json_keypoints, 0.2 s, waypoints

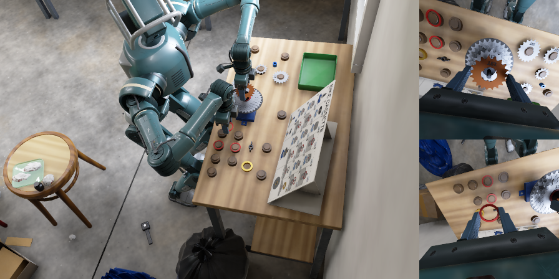R 358 -198 184, -1 0 -100, -3 100 0, 41. L 376 2 155, 1 -1 -100, -3 100 -1, 79. Base. Camera 691 -1012 1462, -25 48 -84, 95 27 -13
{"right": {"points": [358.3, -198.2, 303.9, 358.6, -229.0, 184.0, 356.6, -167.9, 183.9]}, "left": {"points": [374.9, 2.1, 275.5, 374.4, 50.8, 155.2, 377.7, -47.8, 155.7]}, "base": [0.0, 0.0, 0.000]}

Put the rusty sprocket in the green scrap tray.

{"right": {"points": [358.1, -198.3, 304.0, 358.4, -224.1, 184.0, 356.7, -172.7, 184.0]}, "left": {"points": [385.4, 12.8, 307.5, 384.9, 56.6, 187.3, 387.9, -32.2, 187.7]}}
